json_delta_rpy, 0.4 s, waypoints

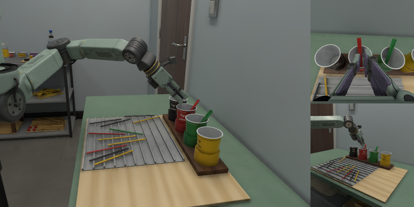R 817 84 170, 72 0 -69, 3 -100 4, 9. Base. Camera 539 -736 455, 20 92 -35, 98 -20 4

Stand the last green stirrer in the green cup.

{"arm": {"position": {"x": -38.9, "y": 0.2, "z": -7.9}, "rotation": {"roll": -2.9, "pitch": 14.8, "yaw": -8.5}, "grip": 0.11}, "base": {"forward": -0.1, "left": -0.2, "turn_left": 0.0}}
